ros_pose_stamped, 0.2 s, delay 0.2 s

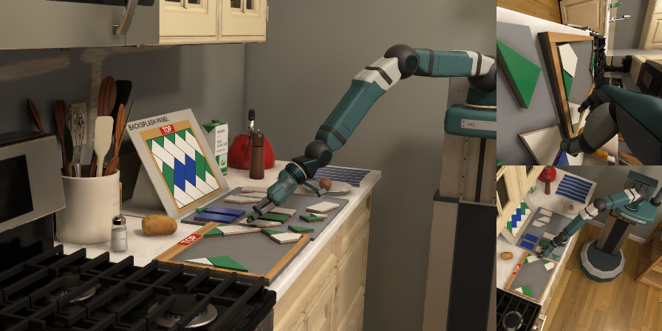R 628 -522 51, 2 -70 -71, 100 4 0, 39, tips 16 9 124, 15 84 125, 6 43 74. Base. Camera 2254 72 540, -92 -35 -20, -36 93 3
pose: {position: {x: 0.6277, y: -0.5221, z: 0.0514}, orientation: {x: 0.642, y: 0.666, z: -0.264, w: 0.272}}
gripper: {position: 0.0394}
thumb: {thumb_x: 0.0156, thumb_y: 0.0094, thumb_z: 0.1242}
index: {index_x: 0.0151, index_y: 0.0843, index_z: 0.1255}
middle: {middle_x: 0.0064, middle_y: 0.0433, middle_z: 0.0744}
base: {forward: 0.0000, left: 0.0000, turn_left: 0.000}

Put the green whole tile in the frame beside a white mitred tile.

pose: {position: {x: 0.6281, y: -0.5226, z: 0.0508}, orientation: {x: 0.642, y: 0.666, z: -0.264, w: 0.272}}
gripper: {position: 0.0393}
thumb: {thumb_x: 0.0156, thumb_y: 0.0096, thumb_z: 0.1243}
index: {index_x: 0.0152, index_y: 0.0845, index_z: 0.1255}
middle: {middle_x: 0.0065, middle_y: 0.0434, middle_z: 0.0738}
base: {forward: -0.0869, left: 0.0005, turn_left: -0.012}
